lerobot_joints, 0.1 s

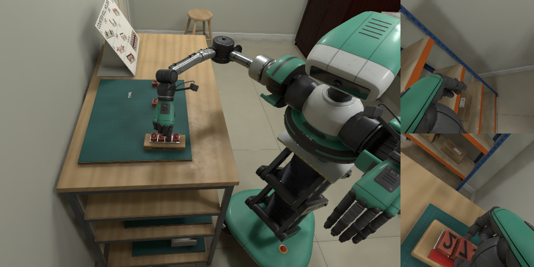R joints 95 86 -83 103 113 -63 -42, 483 -353 70, 0 -2 -100, 59 81 -1, 18, tips 15 24 124, 16 68 125, 6 45 63, -10 42 56, -22 42 51. L joints 143 69 -86 116 96 -97 48, 425 249 331, 0 0 -100, -100 0 0, 96, tips 15 12 123, 21 -106 124, 4 -106 125, -13 -107 122, -28 -104 102. Torso joints 201. Base. Camera 869 266 816, -47 -53 -71, -80 60 8
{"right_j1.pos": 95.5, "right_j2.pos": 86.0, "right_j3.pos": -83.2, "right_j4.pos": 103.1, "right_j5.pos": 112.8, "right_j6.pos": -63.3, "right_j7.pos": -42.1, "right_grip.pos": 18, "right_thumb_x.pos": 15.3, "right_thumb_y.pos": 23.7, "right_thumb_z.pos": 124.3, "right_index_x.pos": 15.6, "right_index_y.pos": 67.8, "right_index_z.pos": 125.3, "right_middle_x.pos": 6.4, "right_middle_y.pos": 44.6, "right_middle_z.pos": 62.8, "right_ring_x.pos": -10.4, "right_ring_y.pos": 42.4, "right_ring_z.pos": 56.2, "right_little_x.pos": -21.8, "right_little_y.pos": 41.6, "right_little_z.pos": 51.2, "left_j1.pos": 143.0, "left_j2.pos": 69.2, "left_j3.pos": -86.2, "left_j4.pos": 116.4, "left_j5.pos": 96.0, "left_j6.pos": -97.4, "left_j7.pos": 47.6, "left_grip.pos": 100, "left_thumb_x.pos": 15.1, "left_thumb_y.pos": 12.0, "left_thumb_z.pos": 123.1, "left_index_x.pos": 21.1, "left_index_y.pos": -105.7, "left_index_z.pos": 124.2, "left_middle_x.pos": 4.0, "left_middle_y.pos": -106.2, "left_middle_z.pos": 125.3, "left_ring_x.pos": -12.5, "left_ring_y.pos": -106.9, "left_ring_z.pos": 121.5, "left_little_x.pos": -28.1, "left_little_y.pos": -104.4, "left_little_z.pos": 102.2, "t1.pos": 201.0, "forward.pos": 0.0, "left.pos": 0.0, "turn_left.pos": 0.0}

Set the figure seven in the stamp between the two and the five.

{"right_j1.pos": 94.8, "right_j2.pos": 86.1, "right_j3.pos": -83.5, "right_j4.pos": 103.4, "right_j5.pos": 112.7, "right_j6.pos": -62.3, "right_j7.pos": -42.4, "right_grip.pos": 2, "right_thumb_x.pos": 17.1, "right_thumb_y.pos": 34.6, "right_thumb_z.pos": 121.4, "right_index_x.pos": 16.9, "right_index_y.pos": 56.9, "right_index_z.pos": 122.7, "right_middle_x.pos": 6.4, "right_middle_y.pos": 44.1, "right_middle_z.pos": 63.5, "right_ring_x.pos": -10.1, "right_ring_y.pos": 42.3, "right_ring_z.pos": 56.2, "right_little_x.pos": -21.2, "right_little_y.pos": 40.8, "right_little_z.pos": 51.8, "left_j1.pos": 143.0, "left_j2.pos": 69.2, "left_j3.pos": -86.2, "left_j4.pos": 116.4, "left_j5.pos": 96.0, "left_j6.pos": -97.4, "left_j7.pos": 47.6, "left_grip.pos": 100, "left_thumb_x.pos": 15.1, "left_thumb_y.pos": 12.0, "left_thumb_z.pos": 123.1, "left_index_x.pos": 21.1, "left_index_y.pos": -105.7, "left_index_z.pos": 124.2, "left_middle_x.pos": 4.0, "left_middle_y.pos": -106.2, "left_middle_z.pos": 125.3, "left_ring_x.pos": -12.5, "left_ring_y.pos": -106.9, "left_ring_z.pos": 121.5, "left_little_x.pos": -28.1, "left_little_y.pos": -104.4, "left_little_z.pos": 102.2, "t1.pos": 200.9, "forward.pos": 0.0, "left.pos": 0.1, "turn_left.pos": 0.0}
